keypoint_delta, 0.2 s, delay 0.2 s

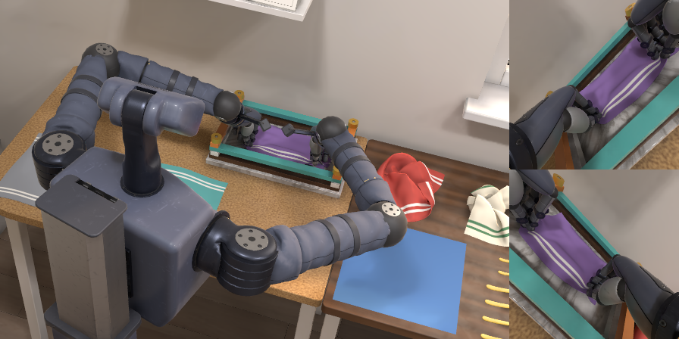R 266 1330 1458, 1 100 4, 6 -4 100, 0, tips 14 37 125, 21 50 126, 3 50 125, -13 47 122, -27 49 110. L 89 1331 1508, 2 100 3, -49 4 -87, 0, tips 14 -46 123, 22 -50 125, 5 -48 125, -12 -47 122, -28 -49 109. Base. Camera 2144, 5 69 72, 100 -8 0

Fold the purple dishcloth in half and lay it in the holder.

R501500501499500499499500499t504532485i499482492m501492495r500501500l500500500 L501500501498500499498500499t504475488i498515493m500506497r500500500l500499500 B500500500
